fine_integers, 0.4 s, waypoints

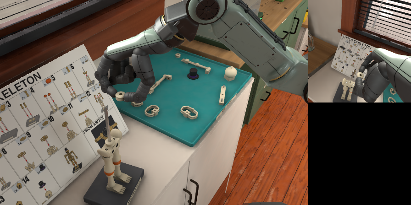R 480 307 289, 1 36 -93, 100 -1 1, 7, tips 23 37 128, 24 73 130, 8 54 76, -14 52 68. Camera 165 718 694, 38 -68 -63, -87 -49 0
48008,30732,28898,-20302,-20181,-3870,737,2251,3709,12793,2425,7322,13012,816,5390,7560,-1357,5155,6760

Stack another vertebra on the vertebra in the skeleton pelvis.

47885,31353,28498,-20249,-20156,-3898,0,2324,4093,12650,2488,6930,12847,820,5316,7621,-1352,5074,6812
